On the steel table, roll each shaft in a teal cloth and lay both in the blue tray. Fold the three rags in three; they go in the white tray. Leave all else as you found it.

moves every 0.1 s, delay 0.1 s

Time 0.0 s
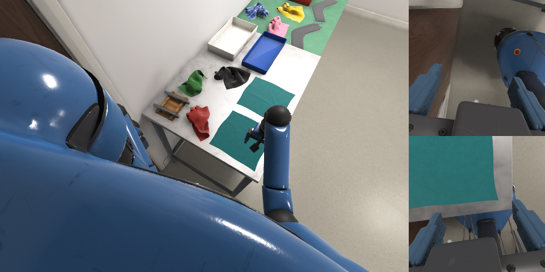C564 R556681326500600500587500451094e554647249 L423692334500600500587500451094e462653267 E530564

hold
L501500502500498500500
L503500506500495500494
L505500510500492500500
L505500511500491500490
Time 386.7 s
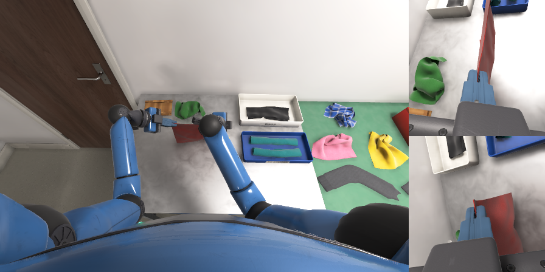C560 R522670360531578555501558418002e543651264 L467670359572564527501538408002e441650269 E500560

R502514481 L499516480501499501500
R502514479501501500500 L498516480501499501500
R502514479 L498516480
R502514479 L498516478
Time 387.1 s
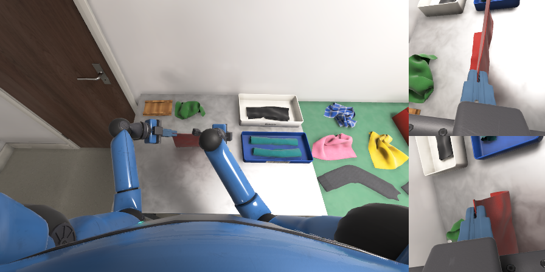C561 R522676352531577556501558419002e547653255 L467676352572564529501540408002e443653258 E500560

R502514478500500499500 L498515478
R502515476 L498515477
R502515476 L498516476
R502513479 L499514479
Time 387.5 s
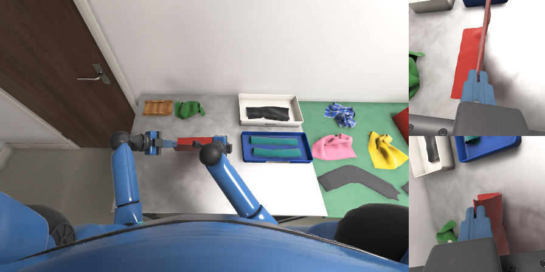C560 R523683341530577556501559419002e552654247 L467683340572563529501540408002e445654248 E500560

R502510483 L499511483
R502505490 L498507490
hold
R501500500
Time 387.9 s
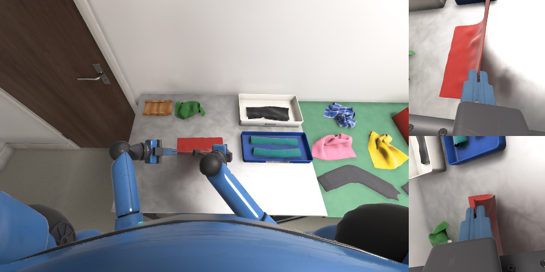C560 R523686335530577556501559419002e556654243 L467686335572563529501540408002e447654241 E500560

hold
hold
hold
hold
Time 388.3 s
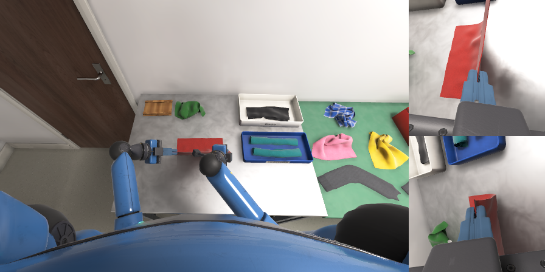C561 R523686335530577556501558419002e556654242 L467686334572563529501540408002e447654241 E500560

R502497505498500499500 L498498506498499501500
R501493512496500499500 L497495513496500501500
R501491517495501499500 L497494518495500502500
R501492519494501499500 L497494520494499502500
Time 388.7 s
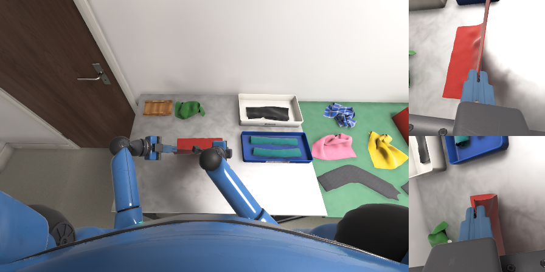C560 R522685338530579554501556417002e554654246 L467685337572564527501538407002e446654245 E500560

R501495519494500499500 L497496519493499501500
R502498518495500499500 L498499518494499501500
R502500517495501499500 L498502518494499501500
R502502517495501499500 L498503518494499501500
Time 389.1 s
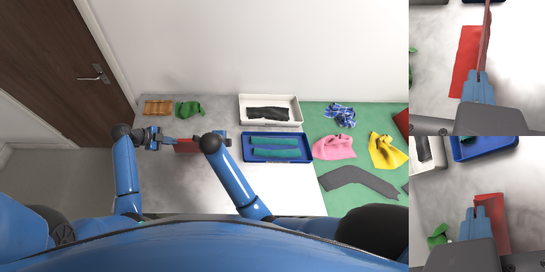C561 R522683346531583546501548412002e548653254 L467683346572566521501529404002e444653255 E500560

R502503518495500499500 L498504519495499501500
R502504518495500499500 L498506519495499502500
R502505518495500500500 L498508518495499502500
R502507516495500500500 L498509516496499501500
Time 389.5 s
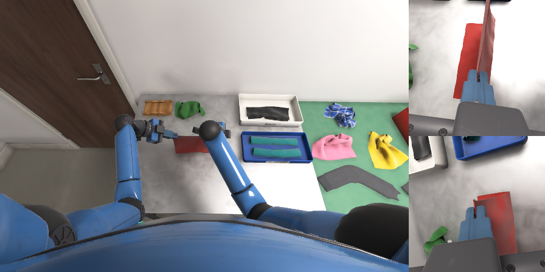C560 R522684354531587540501541409002e544651263 L467684354572568516501522402002e441651266 E500560

R502510514496500499500 L498511515497499501500
R502512513496500499500 L498513514
R502513514497500499500 L498515513498499502500
R502514515 L497516514
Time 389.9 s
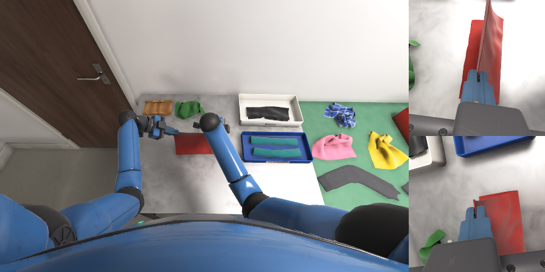C560 R522689361531589534501535406002e541649270 L467689361572568513501519402002e440649274 E500560

R502516515 L497517515
R502516514 L498518515
R503514512 L498516513
R502511510 L497513510
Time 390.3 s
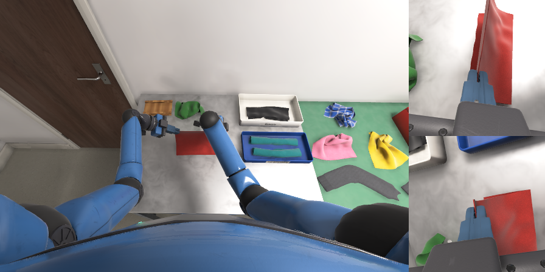C560 R522695366531589533501535406002e539647275 L467695366572568513501518402002e439646280 E500560

R502506506 L497508506
hold
hold
hold
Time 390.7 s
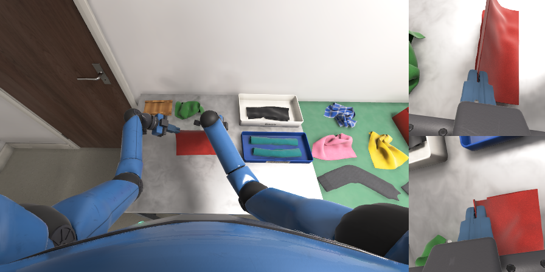C561 R522698369530589534501535406002e539646277 L467698369572568513501518402002e439644284 E500560

R503501505498501499500 L498502505
R503501511497501499500 L498502511
R503501514497500499500 L498503514
R503503514497500499500 L498504513
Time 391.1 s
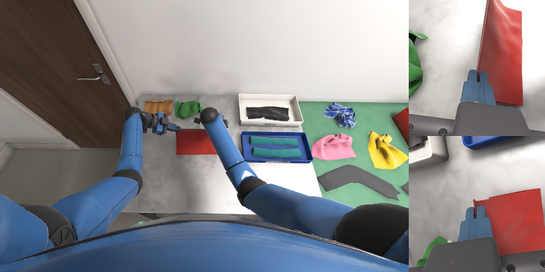C560 R522699372531590531500533406002e538645281 L467698372572568513501518402002e438643287 E500560

R503505509 L497506509
R502508504 L497510504
R502511500 L497512500
R503512498502500499500 L497513498
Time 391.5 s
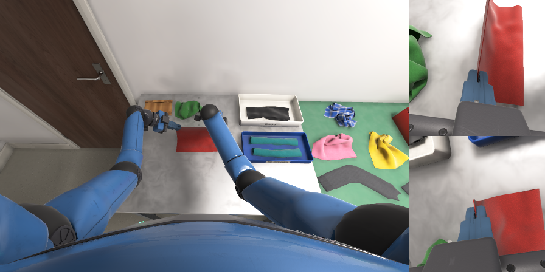C561 R522701376531591529500530405002e536642285 L467701375572568513501518402002e438640291 E500560

R503511495504500499500 L497513495503500502500
R503509493506500499500 L498511493506500502500
R503505495 L498507495504499502500
L497502498
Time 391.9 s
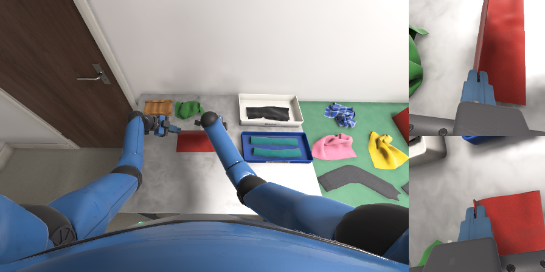C561 R522706374530589535500536407002e537644282 L467706373572568517501523403002e438642289 E500560

hold
hold
hold
R503501496503500498500 L497503496503499502500
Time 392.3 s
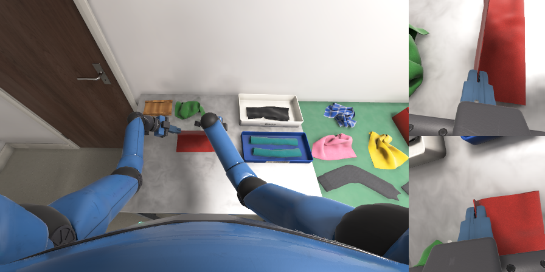C560 R522706374530589535501537407002e538645281 L467706373572568517501524403002e438642288 E500560

R503502491506500498500 L497504491507499502500
R503502487508500499500 L498504487509499503500
R503502486510500499500 L498504486510499503500
R503504486510500498500 L498505486510499503500
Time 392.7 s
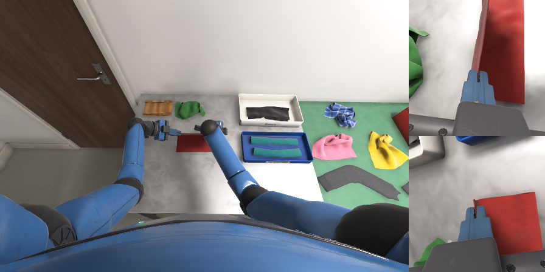C561 R522707370530585543501545411002e539648275 L467707370570567525501534406002e439646281 E500560

R503505488509500498500 L497506488510499503500
R503506490509501499500 L497507490510498503500
R503507490508501499500 L497508490510498503500
R502508490508500499500 L497509490509498503500
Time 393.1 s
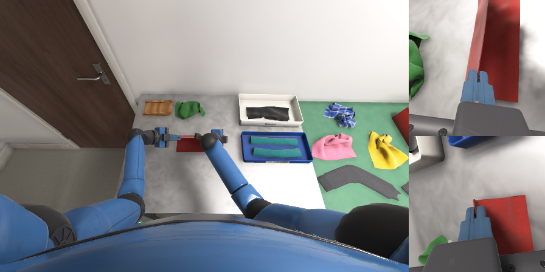C560 R522709366531579554501556417002e543651265 L467709365569564534500547412002e441650269 E500560

R502508490508500499500 L497510490509498502500
R503509490508500499500 L497510490510498502500
R503509490508500499500 L497511491510498503500
R503510491509500499500 L497512492510498503500
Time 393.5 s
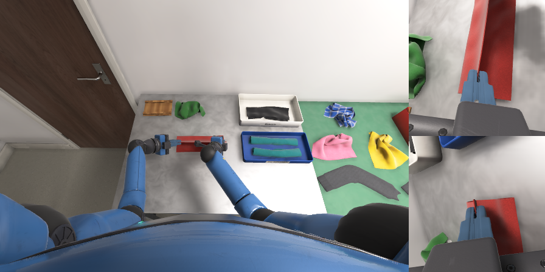C560 R522713361530571564501567425002e546652259 L467713360567559546500561421002e443652261 E500560

R503512492509500498500 L497513492510498503500
R503511493508501498500 L498512493509497503500
R504509494506501499500 L498510494508497502500
R503506496504500499500 L497506496
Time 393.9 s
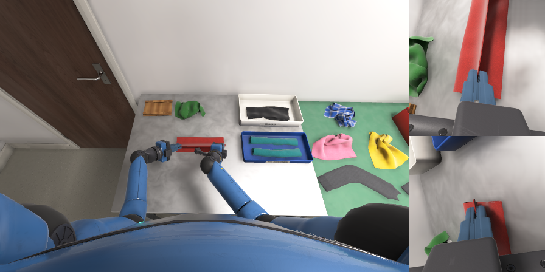C560 R522717358531562572501575434002e547653255 L467717357564553555500572431002e444653254 E500560

hold
hold
hold
hold
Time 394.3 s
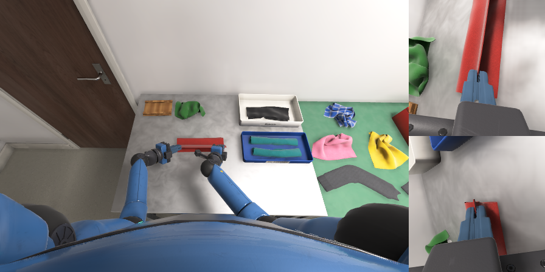C560 R522718357530561574501577436002e548653254 L467718357564551557500574433002e444653253 E500560

R503502497500501499500 L497504498501499502500
R503504494499502500514 L497506496501499502515
R503504495499501499506 L497505496500498501506
R503502497500501499515 L497502497500498501515
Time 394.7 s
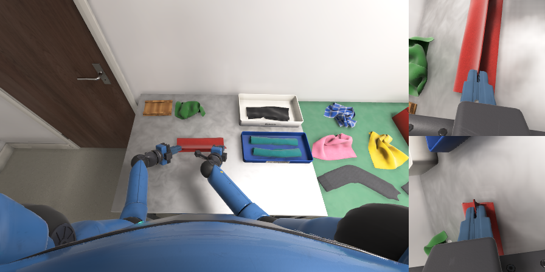C560 R522719356530561573500576435003e548653253 L467719356564551557500575433003e444653252 E500560

L499501497
R500498499500500500507 L500501498500500501506
R500498498 L500500498
R500498496 L499498496499500500500
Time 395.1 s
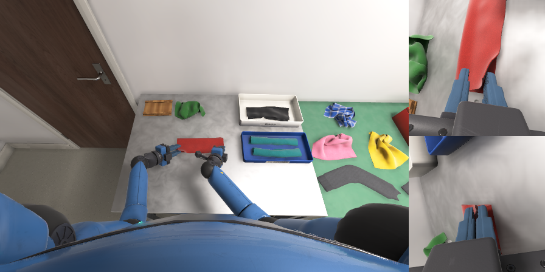C560 R523719356531561573500576435006e548653253 L466719355563552558500575434023e445653251 E500560

R500496492499500499500 L495496492499499500500
R501493489 L492494488498498501500
R501492488498500500500 L491493488498498502500
R502492489497500500505 L492492490498498502505
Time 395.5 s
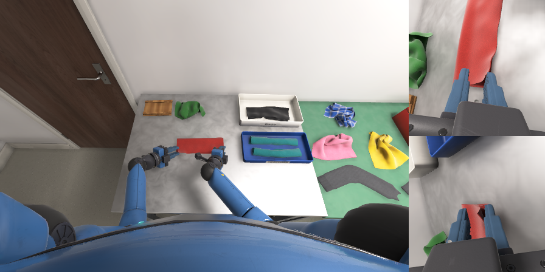C561 R524717352532562572501575434023e550653250 L463717351561554558500573432023e445654247 E500560

R501493495497499500500 L496493494496498501500
R500494499496498499500 L499493499495497500500
R499494501495497498500 L500494501494496500500
R499493501494495497504 L500494501492494500509
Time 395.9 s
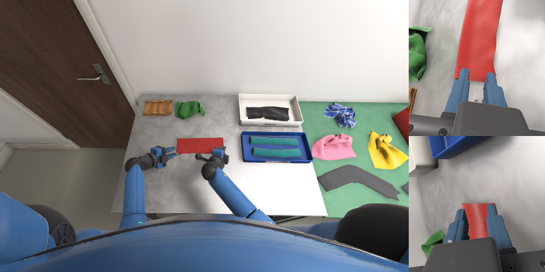C560 R524714350531565569502572431028e552654248 L462714349558557557502570428023e446654243 E500560

R499492501493493497500 L500493501490493499500
R499493501492492496500 L501492501489492498500
R499493501491490496500 L501492502488491498500
R498493502491489496504 L500494502487490499504
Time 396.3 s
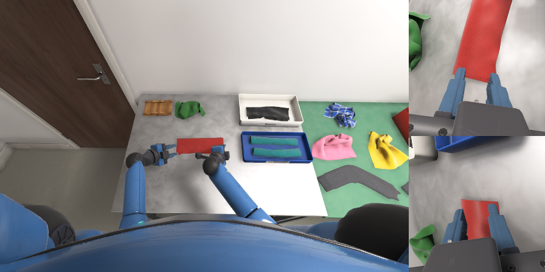C560 R523711350527572564515563423032e552654248 L462711350553566554513556418032e447654242 E500560

R498494502491488495500 L501494502486489498500
R498495503490488495500 L501494502486488498500
R498495503490487495500 L501495502486487499500
R498495502491487495500 L501495503487487499500
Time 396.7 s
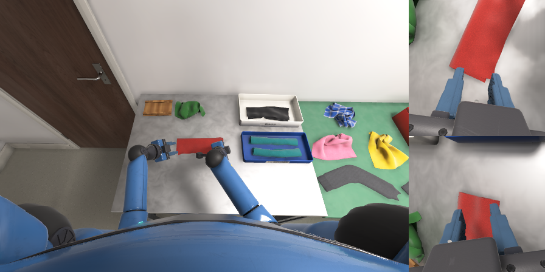C560 R522708351521579557534549420036e551654249 L462709350545576547529538412036e446654244 E500560

R498496502491487496500 L500496503488487499500
R499497502491487496504 L501497502488487499504
R499498503492487496500 L501498502488487499500
R498499503492488496500 L501499502489488499500
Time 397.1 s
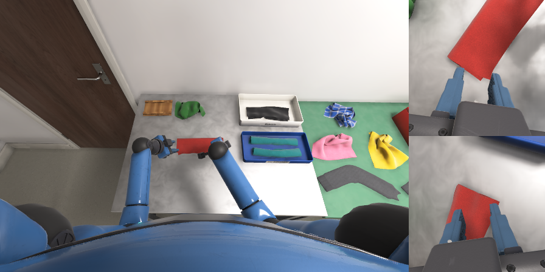C560 R522707352516585551551537422036e550653252 L462707351538582542545523414036e446654248 E500560

R499500503492489497500 L501501502490488500500
R499501503492488497505 L501501503490488501505
R498502503492488497500 L502502504490487501500
R498502504491488497500 L503502504490486501500
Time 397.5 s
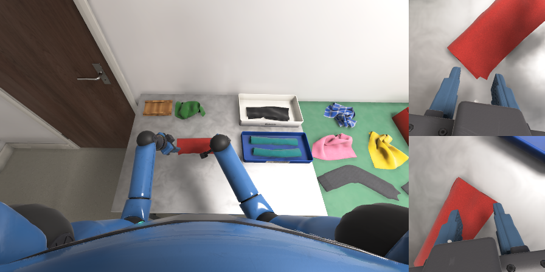C560 R521707354512590542569523431045e549653256 L463708353530589533563508423045e446653253 E500560

R499502505491487497500 L503502505490486501500
R499503505492487497500 L503503505490486501500
R498503505492486497500 L503503505490485501500
R498503506491486498500 L503503505491485502500
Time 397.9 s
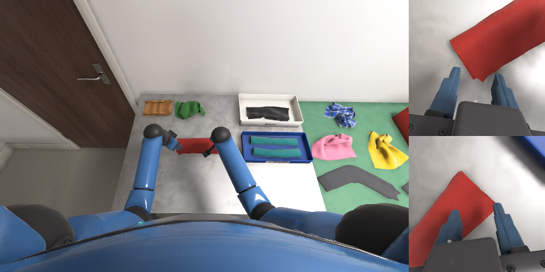C560 R520709355509594532582511444045e546652262 L464709355522594525579498438045e447652260 E500560

R498503506491487498500 L503503505491485503500
R498503506491487499500 L504503505491485503500
R498503506492486499500 L504503506493485503500
R499503506492487499500 L503503506493485503500
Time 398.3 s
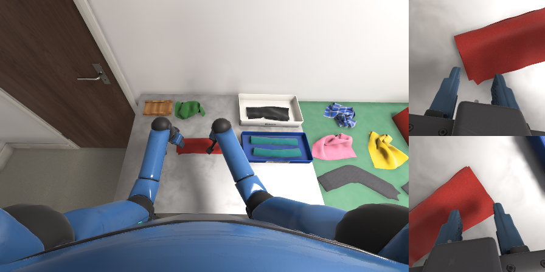C560 R519710358506598520592502462045e544650271 L466710358513598516591494459045e448651268 E500560

R498503505493487500500 L503503506493486503500
R498503505493488500500 L503503505494487503500
R499503505493489500500 L504503504495488503500
R499502505494489501500 L503502504495488503500
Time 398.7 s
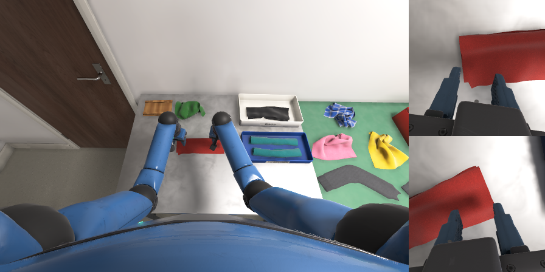C560 R518712361504599510598498481045e542647279 L467712360506599508598496480045e451648275 E500560

R499502504495490501500 L502502504495489503500
R499502504495491501500 L503501504496490503500
R499502503496493501500 L502501503497492503500
R499500502497494501500 L501501502498494502500
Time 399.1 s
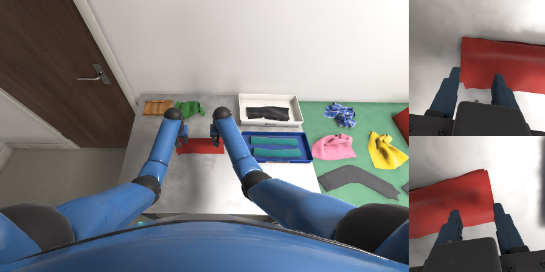C560 R518713363501600502600499496045e541643285 L468713362500600502600500497045e453645282 E500560

L501500501499496501500
hold
R500500500
R500500500
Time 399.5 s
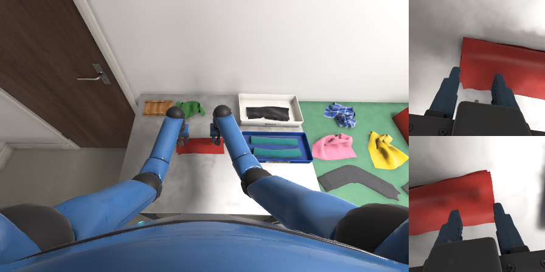C560 R518713363500600500600500500045e541642288 L469713362499600500600501502045e454644284 E500560

R500501500 L500501500
R499509499 L502508500
R497517498500499500500 L505516499499501499500
R496520497 L506519499
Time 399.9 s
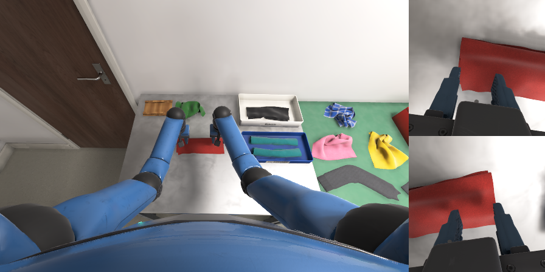C560 R517716363500600500600500500045e541642288 L469716362499600500600501502045e454644285 E500560

R497519498 L505518500
R499514499 L503514499
R500509500 L501510499
R500506499 L500506500
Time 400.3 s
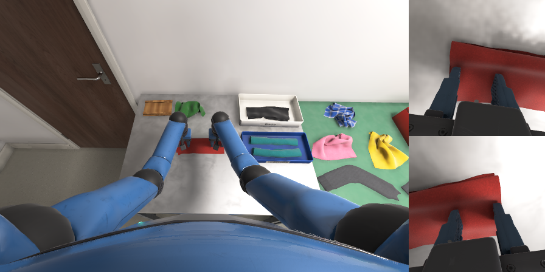C561 R516723362501600500600499501045e540641289 L471723362500600499600500501045e455643287 E500560

R500505499 L500504500
R499503499
R499502499500500500490 L501502500500500500490
R498502500500500500490 L502502500500500499490
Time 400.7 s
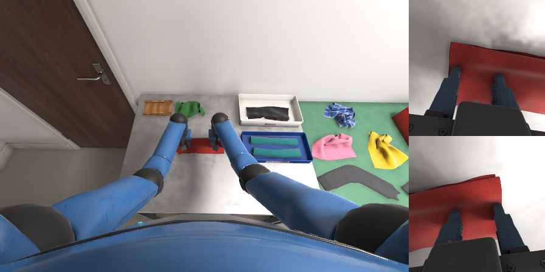C560 R516725363501600500600499501045e539641291 L471725362500600500600500501045e455643288 E500560

R497502500499500500490 L503502500500500499490
R497502500499500501493 L503502499
R496502499500500501490 L504502499500500500490
R496502499 L504502499500500500490
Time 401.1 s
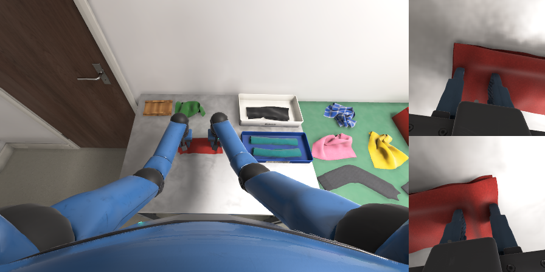C560 R515725363501600500600499501035e539640291 L472725362500600500600500501035e456642288 E500560

R496502500500499500490 L504502500499500499490
R496502500500500500490 L503502500499500499490
R497502500500500500490 L503502500500500500490
R497502500499500501500 L503502500500500499490
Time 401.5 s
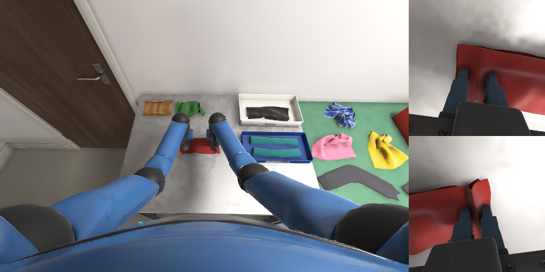C560 R514725363501600500600499501014e538640291 L474724362500600500600500501026e456642288 E500560

R497502500499500502494 L503502499500500498490
R498502500500500502500 L503502499500500498492
R498502499500500503500 L503502499500500497492
R497502499500500503500 L503502500500500497492
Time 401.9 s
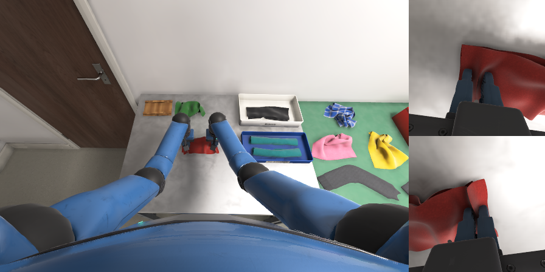C560 R513725363499600500600501501008e538640292 L475724362501600500600499501016e456642288 E500560

R497502500500500503500 L502502500500500497500
R498502500500500503500 L502502500499500497495
R499503500 L502502499499500497500
hold
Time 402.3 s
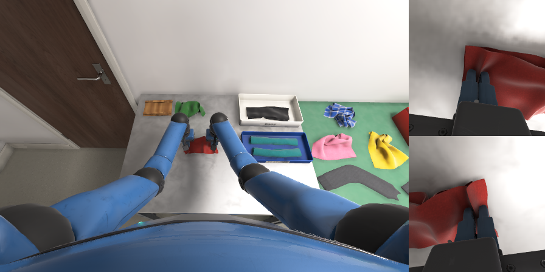C560 R512724363495600500600505501008e539640291 L476724363506600500600494501005e456642288 E500560

R499503499499500501500
hold
hold
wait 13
R501501499 L499501500
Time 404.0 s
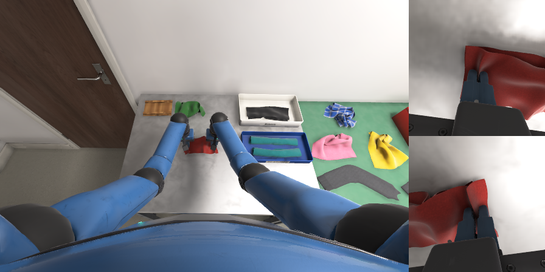C560 R511724363494600500600506501008e539640291 L476724362507600500600493501002e455642288 E500560

R502499499 L497499500
R502497500 L497497500
R503495500 L497495500
R503493499 L497492499
